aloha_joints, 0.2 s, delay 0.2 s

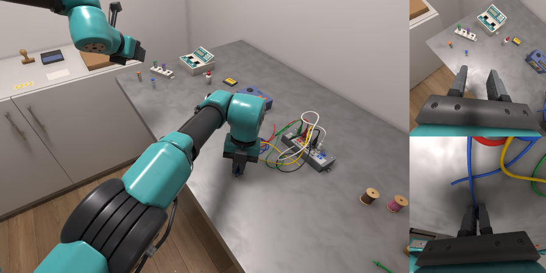R joints -21 79 31 -21 87 168, 801 9 16, -12 -9 -99, 63 -78 -1, 9. L joints 8 27 83 111 -32 65, 727 428 231, 65 41 -64, 53 -85 0, 40. Camera 466 -251 567, 44 55 -72, 78 -63 0
[0.146, 0.469, 1.449, 1.929, -0.564, 1.132, 0.43, -0.373, 1.386, 0.541, -0.360, 1.512, 2.934, 0.10]

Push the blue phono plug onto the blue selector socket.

[0.145, 0.469, 1.449, 1.929, -0.564, 1.132, 0.43, -0.363, 1.255, 0.667, -0.248, 1.415, 2.841, 0.00]
